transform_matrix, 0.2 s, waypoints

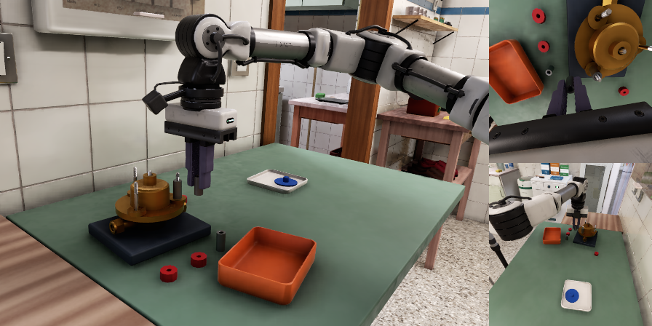R 712 166 971, 0 1 -100, 100 4 0, 13. Base. Camera 322 626 1183, 53 -80 -29, -83 -56 5
matrix: -0.040 0.999 -0.003 0.712 0.999 0.040 0.008 0.166 0.008 -0.002 -1.000 0.971; gripper: 0.013
base: 0.000 0.000 0.000

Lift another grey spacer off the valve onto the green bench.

matrix: 0.136 0.991 -0.007 0.673 0.991 -0.136 0.008 0.108 0.007 -0.008 -1.000 0.905; gripper: 0.000
